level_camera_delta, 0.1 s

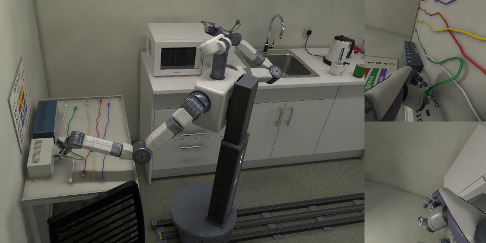R 196 730 2118, -88 -37 -31, -37 12 92, 14, tips 15 26 125, 16 67 125, 6 44 75, -10 40 66, -21 39 59. L -540 1248 1403, -54 83 -13, 23 0 -97, 14, tips 17 -27 124, 15 -66 125, 6 -45 67, -10 -41 59, -22 -40 55. Base. Camera 1303, 5 57 82, 100 -8 0

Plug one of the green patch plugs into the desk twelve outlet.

R499500500500500500499t500500500i500500500r500500500l500500500 L500501500500500500499t499500501i500500501m500502505r500500506l501502503 B500500500
